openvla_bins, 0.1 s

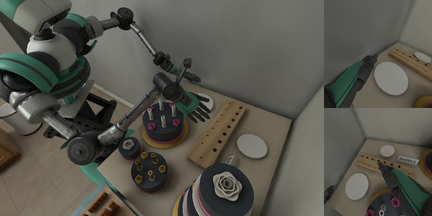R 115 -32 687, 8 -4 100, 81 59 -4, 28, tips 56 104 74, 26 140 101, 4 154 102, -18 145 98, -39 121 88. L 134 -120 935, 24 97 4, -95 24 -20, 29, tips 55 -104 74, 26 -143 97, 5 -153 102, -18 -145 97, -40 -123 85. Base. Camera 678, -11 -69 -71

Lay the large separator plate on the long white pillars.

132 126 135 136 130 137 74 128 128 128 128 128 128 128 128 128 128 128 128 128 128 128 131 127 126 122 117 132 77 128 128 128 128 128 128 128 128 128 128 128 128 128 128 128 128 128 128
